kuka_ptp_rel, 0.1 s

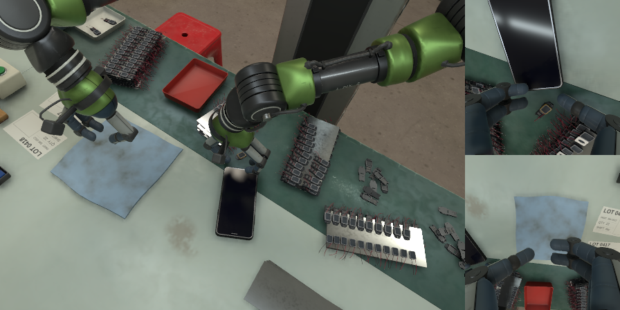R joints 7 3 91 39 -106 77, 460 -200 126, 0 0 -100, 23 -97 0, 21, tips 0 -20 130, 12 19 130, -12 18 131. L joints -45 -10 86 17 -56 138, 294 -1 10, -4 26 -97, 17 -95 -26, 40, tips 0 29 130, 12 -28 131, -12 -28 131. Torso joints 747. Camera 637 151 621, -49 -25 -84, -56 82 9

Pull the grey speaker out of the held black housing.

R: GRIP(21.6)
L: PTP_REL {A1 -0.01, A2 -0.22, A3 0.67, A4 -0.09, A5 -0.44, A6 0.17}
L: GRIP(41.9)
L: SET_thumb({thumb_x 0.0, thumb_y 2.1, thumb_z 0.0})
L: SET_index({index_x 0.0, index_y -2.1, index_z 0.0})
L: SET_middle({middle_x 0.0, middle_y -2.0, middle_z 0.0})
